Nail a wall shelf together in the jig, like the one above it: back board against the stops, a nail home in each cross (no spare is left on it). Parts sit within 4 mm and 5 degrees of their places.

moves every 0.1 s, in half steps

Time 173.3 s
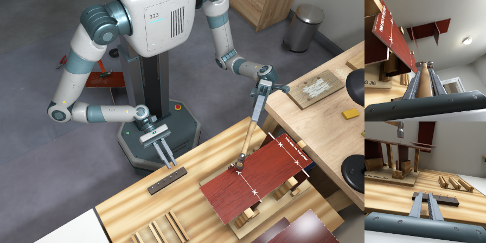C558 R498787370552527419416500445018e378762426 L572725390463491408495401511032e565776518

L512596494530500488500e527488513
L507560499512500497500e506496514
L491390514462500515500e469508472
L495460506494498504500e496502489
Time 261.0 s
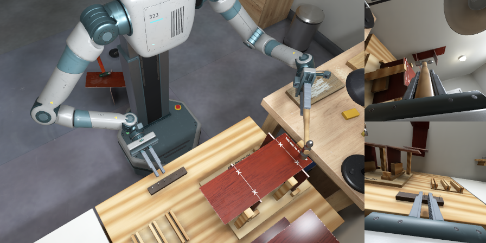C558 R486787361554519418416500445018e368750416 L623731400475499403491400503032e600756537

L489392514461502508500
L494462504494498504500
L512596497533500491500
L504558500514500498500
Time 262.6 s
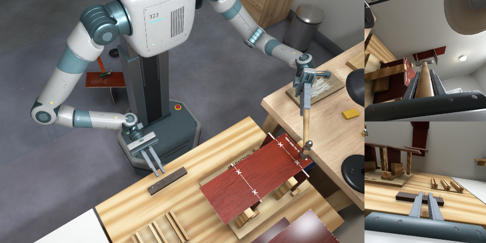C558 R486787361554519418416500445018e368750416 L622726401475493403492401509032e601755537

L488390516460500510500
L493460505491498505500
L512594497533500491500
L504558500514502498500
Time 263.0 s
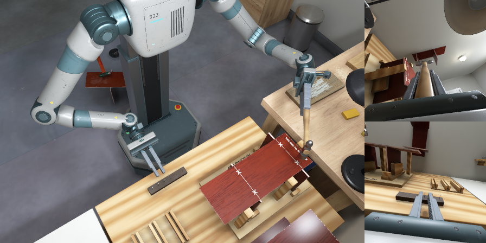C558 R486787361554519418416500445018e368750416 L623731400475499403491400503032e601755537

L483364516453500511500
L473304520444498515500
L481336522452500508500
hold
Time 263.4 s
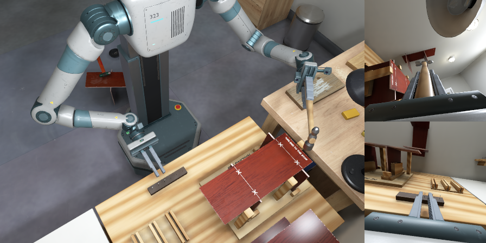C558 R486787361554519418416500445018e368750416 L621712403475478406496403523032e596759533

hold
hold
L498494504493500501500
hold
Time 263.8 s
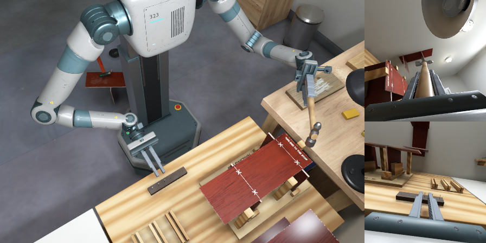C558 R486787361554519418416500445018e368750416 L621711403475476406496403525032e596760532

L496494503493500501500
L497494501
hold
L497496501
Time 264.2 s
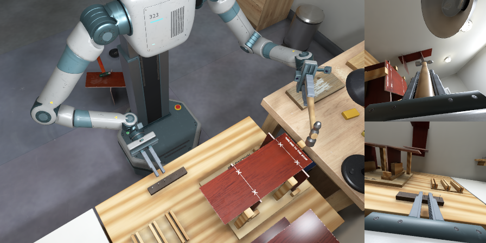C558 R486787361554519418416500445018e368750416 L621711403475476406496404526032e595760532

L493502501495500502500
L503586493521500497500
L528732478566500487500
L532704484559500488500
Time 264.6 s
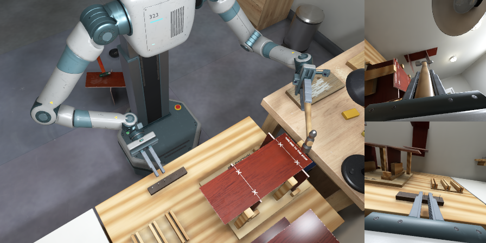C558 R486787361554519418416500445018e368750416 L621724401475489404494401513032e597758535

L499484506490500502500
L485404513469498509500
L504540497520498494500
L514604498530500492500
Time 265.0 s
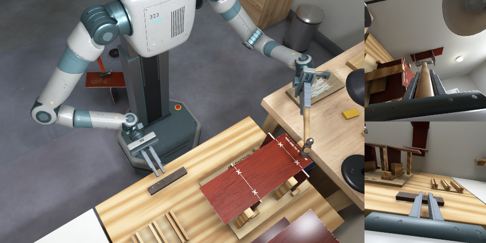C558 R486787361554519418416500445018e368750416 L622727401475492403493401509032e598757536

L492460507483500503500
L485404513469498509500
L506540496520498494500
L514602498529502494500
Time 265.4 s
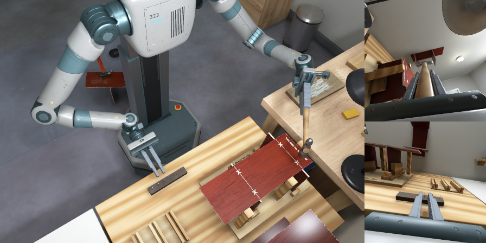C558 R486787361554519418416500445018e368750416 L622727401475493403493401509032e599757537

L492458507482500505500
L483404512468498511500
L506540496520498496500
L514602498529502494500
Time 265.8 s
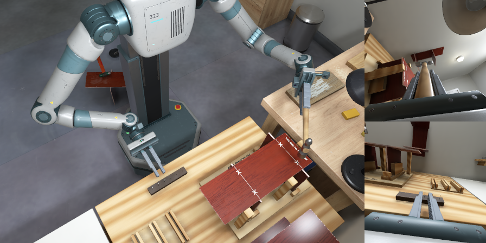C558 R486787361554519418416500445018e368750416 L622728401475493403493401509032e599757537

L496458509482500505500
L485404513469498509500
L508540497518498495500
L514602498528502493500
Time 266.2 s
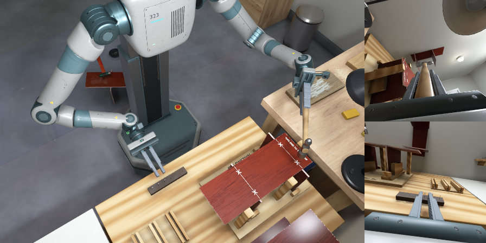C558 R486787361554519418416500445018e368750416 L622728401475493403493401509032e599756537

L494456508482502505500
L485402513469498509500
L507540499520498496500
L513604500529500494500
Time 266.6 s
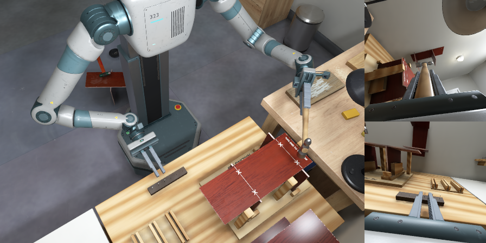C558 R486787361554519418416500445018e368750416 L622728401475493403493401509032e599756537

L494458508482500505500
L483400512469498509500
L508538497520498496500
L516602499529502494500
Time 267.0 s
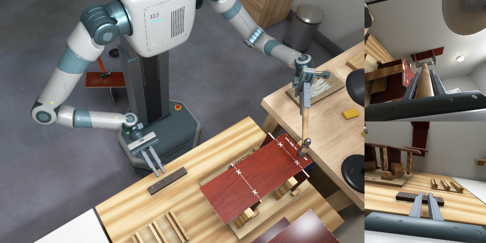C558 R486787361554519418416500445018e368750416 L622727401475493403493401509032e599756537

L494458508482502505500
L470318521441500516500
L469308523446498510500
hold
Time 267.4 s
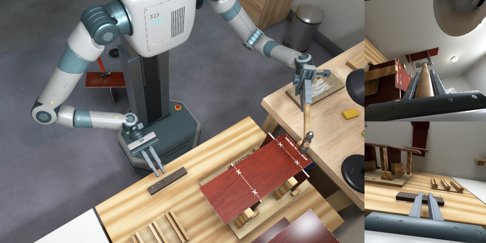C558 R486787361554519418416500445018e368750416 L620715402475480405495403522032e596759534

L495468511485500504500
hold
hold
L504494500
